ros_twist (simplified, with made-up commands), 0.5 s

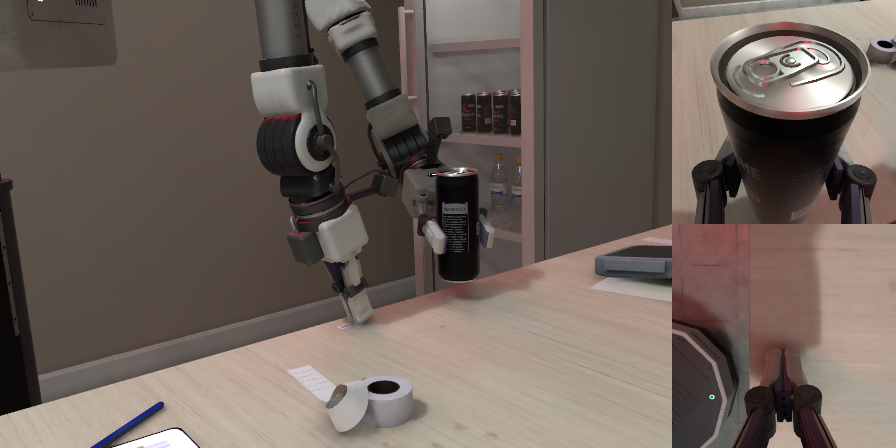R 547 -148 17, 22 24 -95, 75 -67 0, 0. L 668 -71 84, 38 -84 -38, -91 -41 0, 50. Camera 705 -997 311, -20 96 -21, 98 19 -6

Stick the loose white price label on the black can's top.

right_twist: {linear: {x: 0.007, y: 0.001, z: 0.029}, angular: {x: -0.06, y: -0.03, z: -0.05}}
right_gripper: {position: 0.000}
left_twist: {linear: {x: 0.000, y: -0.002, z: 0.000}, angular: {x: 0.00, y: 0.00, z: 0.00}}
left_gripper: {position: 0.042}
